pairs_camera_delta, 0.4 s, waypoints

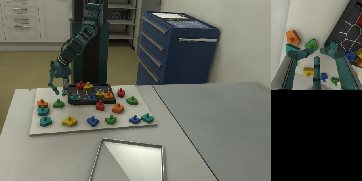R -366 6 1219, -9 88 46, 98 -1 20, 21, tips 0 -19 152, 16 9 153, -16 9 152. Base. Camera 691, 10 -88 -46

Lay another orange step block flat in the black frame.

position x=-85 y=+11 z=-31 rotation rx=-1.2 ry=+8.9 rz=+5.2 grip=+1 thumb thumb_x=+0 thumb_y=+0 thumb_z=+0 index index_x=+0 index_y=+0 index_z=+0 middle middle_x=+0 middle_y=+0 middle_z=+0 | base forward=+0 left=+0 turn_left=+0.0
